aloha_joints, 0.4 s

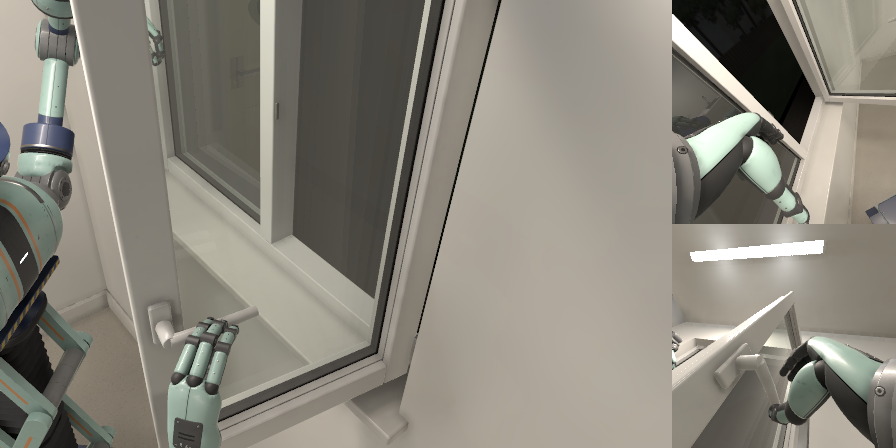R joints 106 59 -102 62 -132 -78 -95, 585 -344 1467, 17 98 9, -2 -9 100, 45, tips 15 17 124, 21 77 125, 4 77 125, -12 77 122. L joints 5 134 63 86 127 -110 37, 277 286 1580, 0 0 -100, -100 0 0, 96, tips 15 12 123, 21 -106 124, 4 -106 125, -13 -107 122. Torso joints 479. Camera 716 -821 2034, 2 80 -60, 100 4 8
[0.091, 2.339, 1.107, 1.503, 2.211, -1.920, 0.653, 1.00, 0.015, 0.012, 0.123, 0.021, -0.106, 0.124, 0.004, -0.106, 0.125, -0.013, -0.107, 0.122, 1.848, 1.033, -1.772, 1.079, -2.300, -1.363, -1.650, 0.47, 0.015, 0.017, 0.124, 0.021, 0.077, 0.125, 0.004, 0.077, 0.125, -0.012, 0.077, 0.122, 0.479]

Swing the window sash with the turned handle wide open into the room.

[0.091, 2.334, 1.106, 1.512, 2.210, -1.916, 0.656, 1.00, 0.015, 0.012, 0.123, 0.021, -0.106, 0.124, 0.004, -0.106, 0.125, -0.013, -0.107, 0.122, 1.869, 1.172, -1.786, 1.144, -2.321, -1.414, -1.598, 0.81, 0.015, -0.001, 0.124, 0.021, 0.095, 0.125, 0.004, 0.095, 0.125, -0.012, 0.095, 0.122, 0.481]
